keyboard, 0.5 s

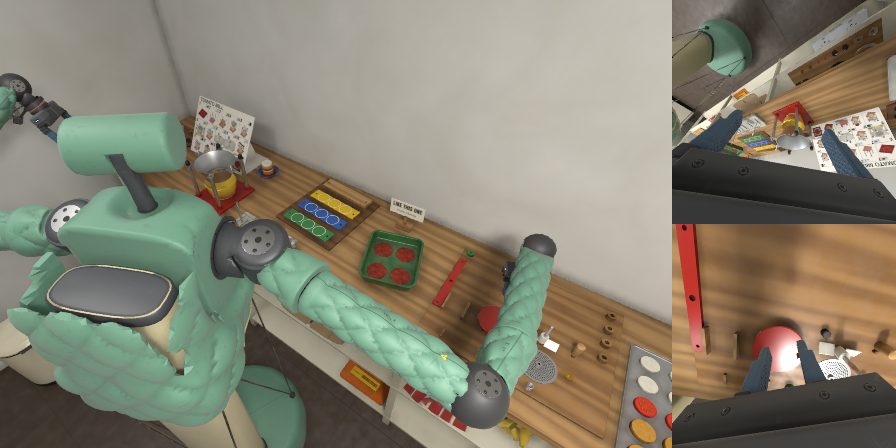R 558 964 662, -1 100 0, 98 1 -21, 36. L -972 674 1156, 42 91 5, -12 0 99, 110. Base. Camera 1098, -1 70 71, 100 1 0

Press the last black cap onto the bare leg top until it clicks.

R> d70 f52 s49 e10 L> d1
